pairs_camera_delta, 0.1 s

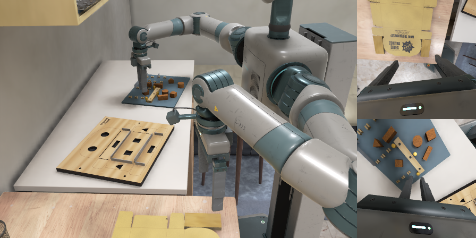R -170 -147 1625, 2 87 49, 47 43 -77, 26. L 77 161 824, 2 86 50, -16 -49 86, 128. Base. Camera 761, -3 -87 -50

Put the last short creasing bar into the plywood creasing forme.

R: position x=+11 y=-32 z=+54 rotation rx=+0.2 ry=-9.1 rz=-5.3 | L: position x=+0 y=+0 z=+0 rotation rx=-0.1 ry=+0.0 rz=+0.0 | base forward=+0 left=+0 turn_left=+0.0
